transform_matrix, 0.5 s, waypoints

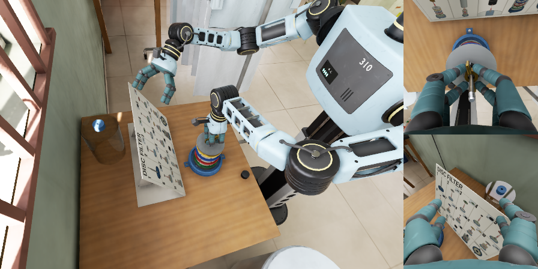R 645 -166 325, 51 60 -62, 76 -66 -1, 99, tips 19 -58 131, 19 58 131, -19 58 131, -19 -58 131. L 434 -43 190, 0 0 -100, 2 -100 0, 8, tips 19 10 131, 19 -14 132, -19 -12 131, -19 16 132. Base. Camera 648 372 848, -22 -54 -81, -97 20 13
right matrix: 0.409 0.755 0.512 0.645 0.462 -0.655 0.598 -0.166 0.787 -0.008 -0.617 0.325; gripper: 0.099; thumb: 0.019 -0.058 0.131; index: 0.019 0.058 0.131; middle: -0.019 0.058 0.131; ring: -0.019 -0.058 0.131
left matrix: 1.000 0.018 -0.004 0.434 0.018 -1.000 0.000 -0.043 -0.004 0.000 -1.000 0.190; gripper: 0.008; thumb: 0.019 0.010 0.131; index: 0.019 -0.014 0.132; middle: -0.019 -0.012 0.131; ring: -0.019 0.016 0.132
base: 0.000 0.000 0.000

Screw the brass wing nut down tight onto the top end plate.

right matrix: 0.409 0.755 0.512 0.645 0.462 -0.655 0.597 -0.166 0.787 -0.008 -0.618 0.325; gripper: 0.100; middle: -0.019 0.057 0.131; ring: -0.019 -0.057 0.131
left matrix: 0.391 -0.920 -0.006 0.433 -0.920 -0.391 0.000 -0.043 -0.002 0.006 -1.000 0.189; gripper: 0.000; thumb: 0.019 -0.009 0.121; index: 0.019 0.014 0.116; middle: -0.019 0.016 0.116; ring: -0.019 -0.011 0.117
